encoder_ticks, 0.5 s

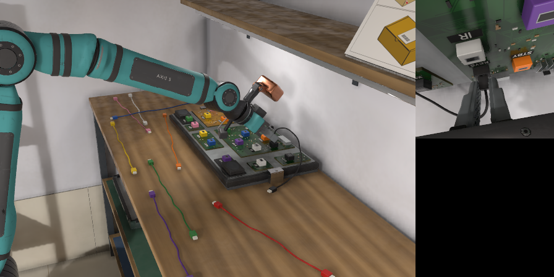R joints 17 9 105 -13 18 16, 844 -259 68, 69 -29 -67, 38 92 0, 13. Base. Camera -136 -1011 616, 63 66 -41, 72 -69 -1
2244,2150,3242,1901,2255,2229,13,0,0,2048

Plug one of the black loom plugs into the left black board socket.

2243,2149,3239,1902,2267,2226,33,0,0,2048
